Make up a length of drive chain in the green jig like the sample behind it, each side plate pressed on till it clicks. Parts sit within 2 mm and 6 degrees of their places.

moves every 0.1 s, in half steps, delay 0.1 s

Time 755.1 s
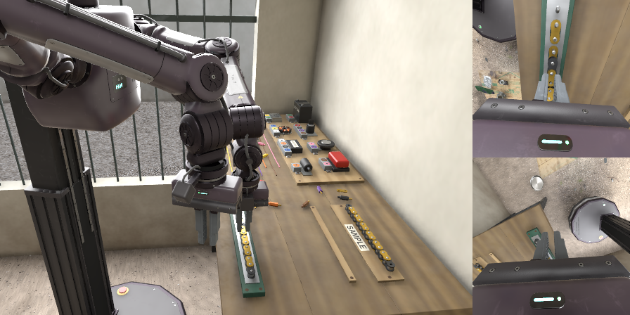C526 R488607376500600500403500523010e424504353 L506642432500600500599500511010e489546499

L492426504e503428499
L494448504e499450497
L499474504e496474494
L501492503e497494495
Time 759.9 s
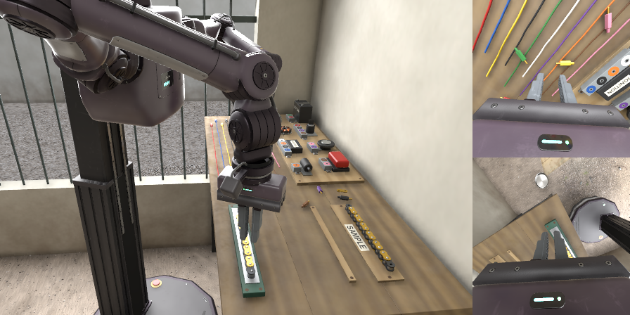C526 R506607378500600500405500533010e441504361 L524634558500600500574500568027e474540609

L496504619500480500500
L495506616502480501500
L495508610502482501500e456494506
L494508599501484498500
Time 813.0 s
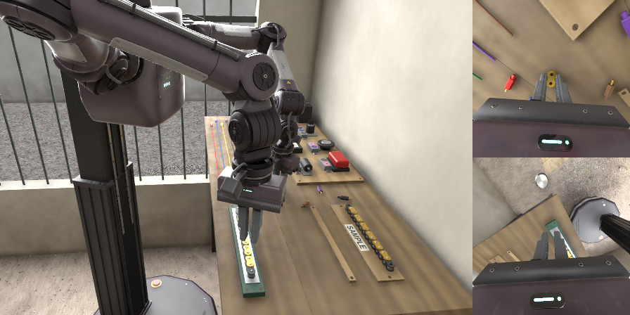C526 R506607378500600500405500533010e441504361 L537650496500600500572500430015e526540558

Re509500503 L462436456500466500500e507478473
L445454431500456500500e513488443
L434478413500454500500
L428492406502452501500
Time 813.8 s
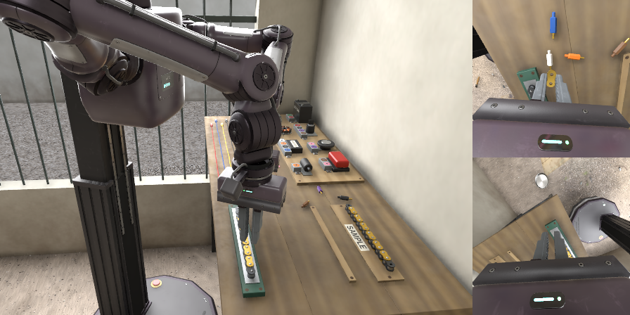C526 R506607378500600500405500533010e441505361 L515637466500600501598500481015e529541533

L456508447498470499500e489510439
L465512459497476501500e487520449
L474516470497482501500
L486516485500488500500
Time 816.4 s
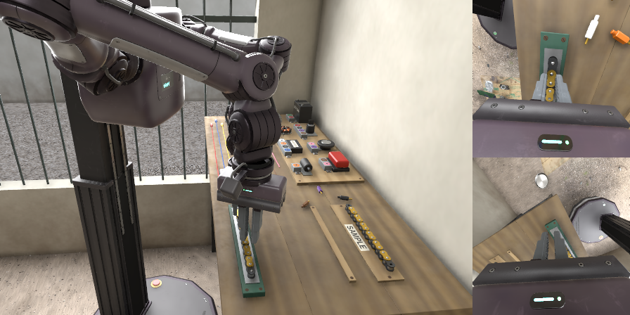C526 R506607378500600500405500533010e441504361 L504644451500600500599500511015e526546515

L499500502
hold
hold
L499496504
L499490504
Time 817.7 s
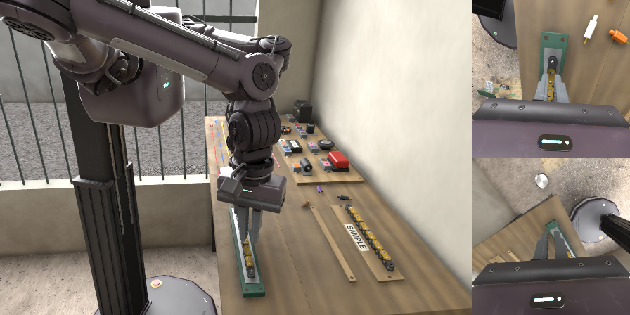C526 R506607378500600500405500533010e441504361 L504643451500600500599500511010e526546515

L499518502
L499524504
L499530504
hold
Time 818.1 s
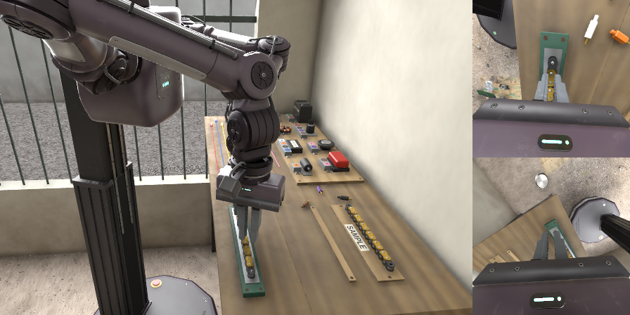C526 R506607378500600500405500533010e441504361 L504644451500600500599500511010e526546515

L497528503500500500500
hold
hold
L497510503
L497488503500500500536
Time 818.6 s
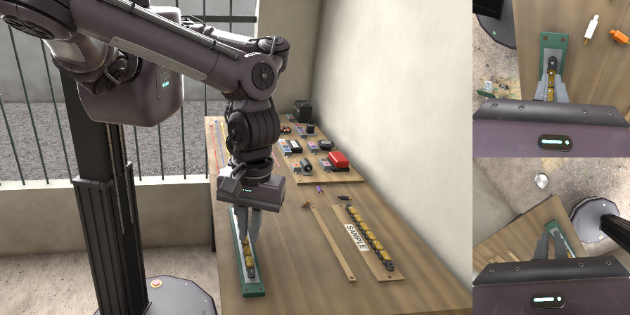C526 R506607378500600500405500533010e441505361 L504644451500600500599500511010e526546515

L497454503e504464501
L497422503500500500540e504428501
L495410509500500500540e498402499
L491412514500500500540e494392506
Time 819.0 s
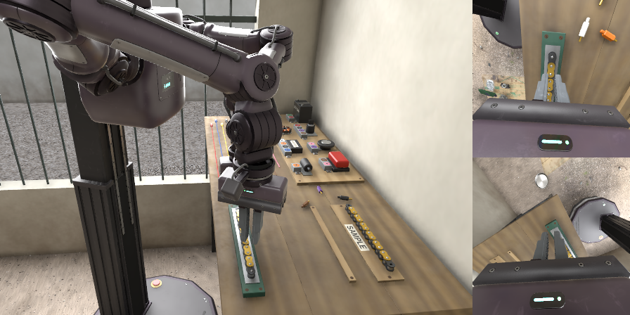C526 R506607378500600500405500533010e441504361 L504630451500600500599500511025e526532515

L485424525500500500534e496422520
L483440532e496442526
L482468536e495456521
L482490534e497476516
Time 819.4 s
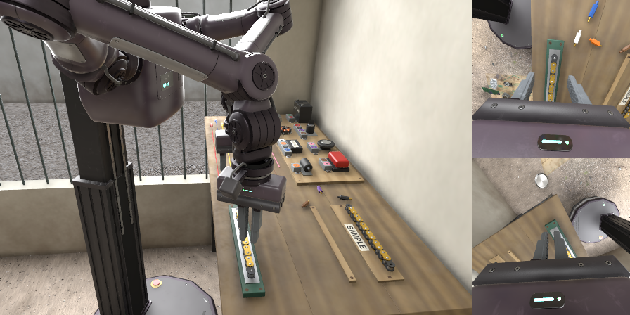C526 R506607378500600500405500533010e441504361 L501617456501600500599499511059e525520519

L487500521
hold
hold
hold
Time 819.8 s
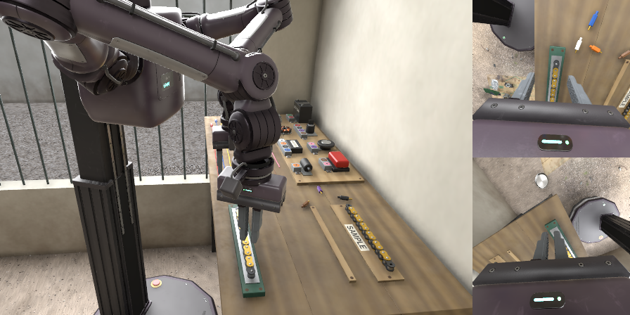C526 R506607378500600500405500533010e441504361 L499617459500600500599500511059e525517521

R499498504500500500540
R499498504500500500540
R497498503500500500540
R497498501500500500540
R497498501500500500536
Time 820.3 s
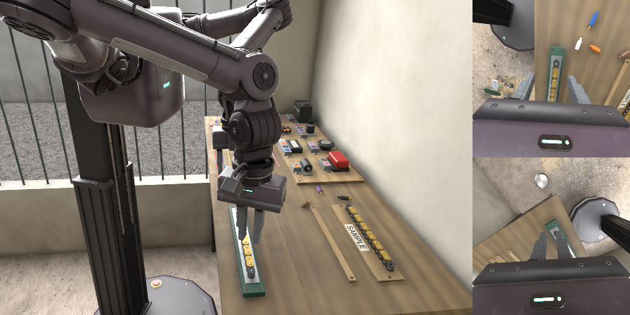C526 R506607378500600500405500533024e441504361 L499617459500600500599500511059e525517521

hold
hold
hold
hold
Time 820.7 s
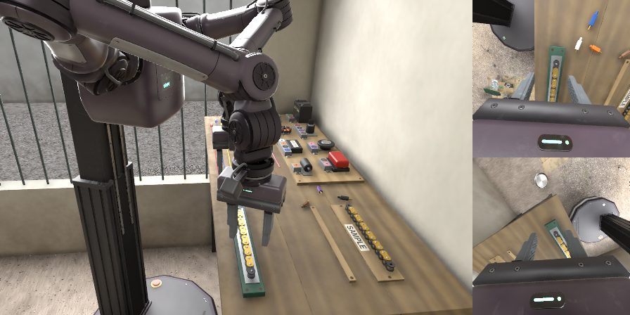C526 R506607378500600500405500533058e441505361 L499617459500600500599500511059e525517521

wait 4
R499498504
R500498506
R500498506
hold
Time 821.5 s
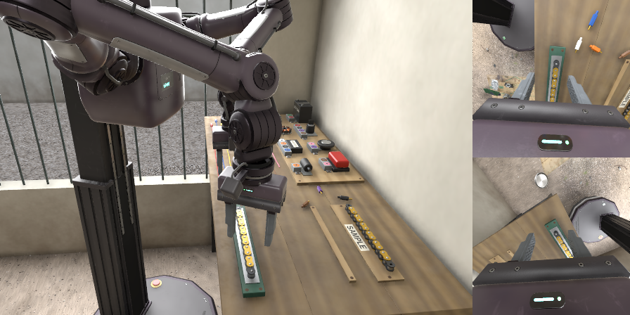C526 R506607378500600500406500533060e441504361 L499617459500600500599500511059e525517521

R499498504
hold
hold
hold
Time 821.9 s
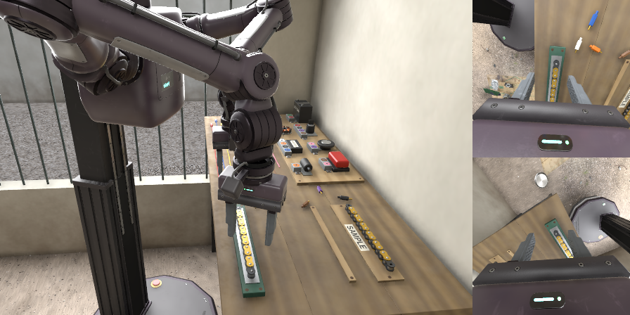C526 R506607378500600500405500533060e441504361 L499617459500600500599500511059e525517521

hold
hold
hold
hold
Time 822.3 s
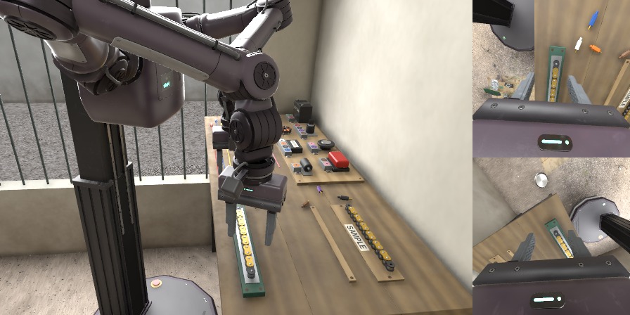C526 R506607378500600500405500533060e441504361 L499617459500600500599500511059e525517521

done
